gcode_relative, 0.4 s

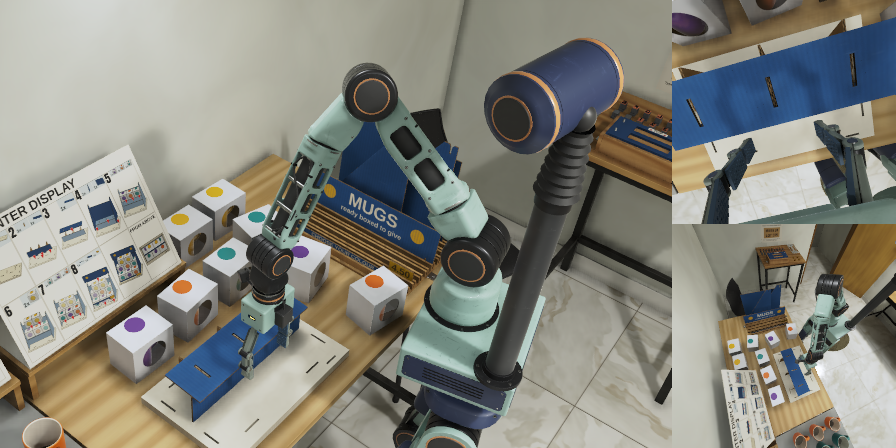R 372 172 82, 0 -1 -100, -22 -98 1, 100. Base. Camera -107 1189 1388, 26 -72 -64, -91 -40 9

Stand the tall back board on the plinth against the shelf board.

G91 G1 X16.3 Y-4.2 Z0.2 A0.0 B0.4 C-0.3 S100.3
